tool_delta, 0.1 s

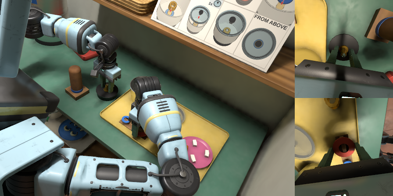R 61 733 569, 0 100 1, -58 1 -81, 67. L -89 723 765, 0 100 0, -77 0 64, 34. Base. Camera 1505, 8 71 70, 99 -12 0

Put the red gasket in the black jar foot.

R482494474500500500495 L500505464500500500500 B500500500
